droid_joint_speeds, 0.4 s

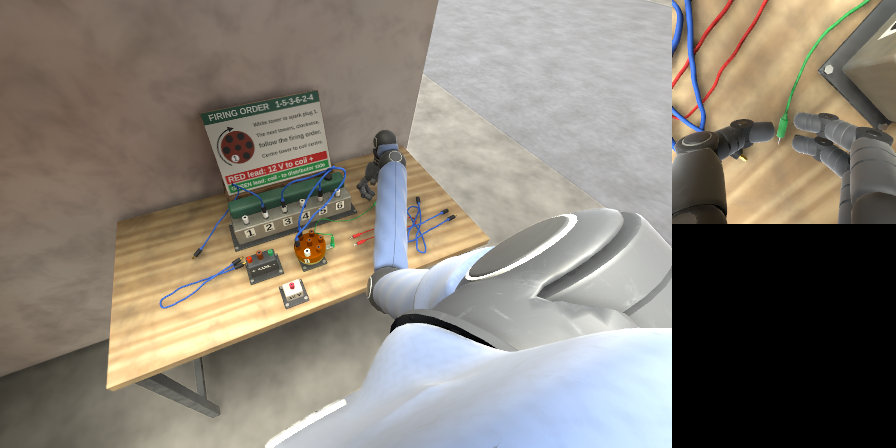R joints 23 13 42 79 -17 -109 -49, 687 -709 36, -3 6 -100, 92 38 0, 21, tips 0 -22 159, 15 21 160, -15 21 160. Torso joints 938. Base. Head -38 50. Camera 117 -56 899, 50 -40 -77, -62 -78 0

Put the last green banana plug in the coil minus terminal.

[-0.05, 0.01, -0.03, -0.06, 0.13, 0.13, 0.21, 0.86, 0.000, 0.000, 0.000, 0.000, 0.000, 0.000, 0.000, 0.000, 0.000, 0.000, 0.000, 0.000, 0.000, 0.00, 0.00]
